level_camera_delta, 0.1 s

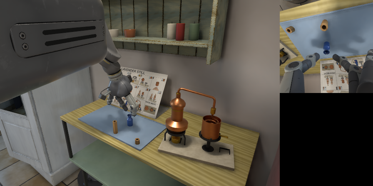R -59 393 765, 24 95 20, -63 0 78, 41, tips 0 -33 176, 30 124 158, 0 30 178, -30 125 157. Base. Camera 484, -1 38 93, 100 2 0

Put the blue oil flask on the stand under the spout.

R500505500500500500501t500500500i500501499m500501500r500500500 B500500500
